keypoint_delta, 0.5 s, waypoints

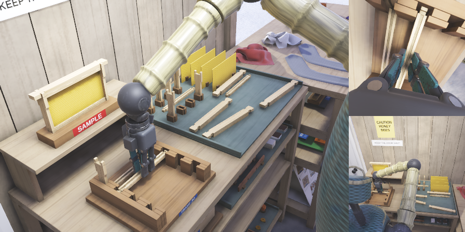R -126 679 774, 1 100 -1, 80 -1 -60, 18. Base. Camera 1614, -3 55 84, 100 5 0

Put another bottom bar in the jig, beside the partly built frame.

R500531500513499490485500510 B500500500
